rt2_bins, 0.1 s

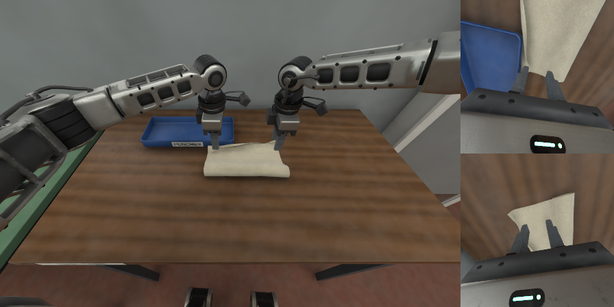R 503 -121 935, 0 0 -100, -100 -4 0, 35. L 496 68 937, 1 0 -100, -100 -3 -1, 35. Base. Head 3 49. Camera 118 4 1308, 66 3 -75, 5 -100 0

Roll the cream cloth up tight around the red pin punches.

0 114 124 126 128 128 128 97 115 131 126 129 128 128 97 128 128 128 128 128
